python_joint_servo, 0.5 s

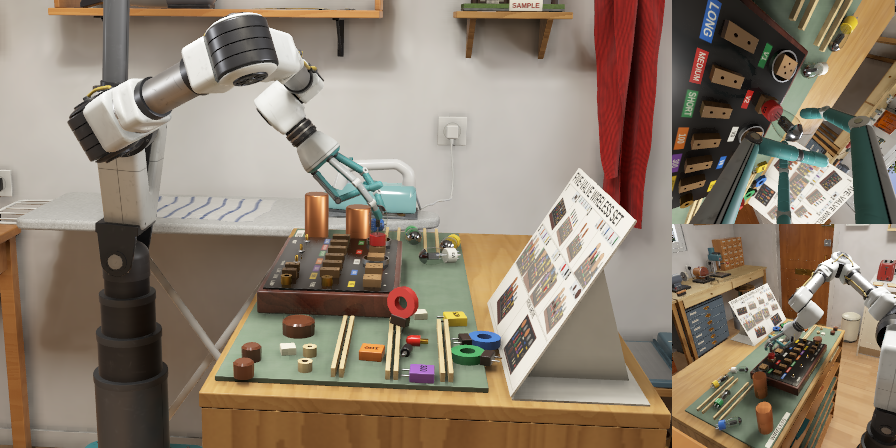R joints 123 34 -108 126 -113 78 -80, 538 -65 134, 66 -3 -75, 75 -5 66, 67, tips 0 53 155, 29 16 200, -29 17 200. Torso joints 312. Base. Camera 619 -1799 527, -9 97 -23, 100 9 1
arm.servo_j([2.147, 0.592, -1.885, 2.205, -1.978, 1.366, -1.401])
arm.gripper.move(0.067)
arm.move_thumb(0.000, 0.053, 0.155)
arm.move_index(0.029, 0.016, 0.200)
arm.move_middle(-0.029, 0.017, 0.200)
torso.move(0.312)
base.move(0.000, 0.000, 0.000)

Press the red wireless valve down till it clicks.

arm.servo_j([2.103, 0.786, -1.775, 1.850, -1.363, 1.347, -1.955])
arm.move_thumb(0.000, 0.054, 0.155)
arm.move_index(0.030, 0.016, 0.200)
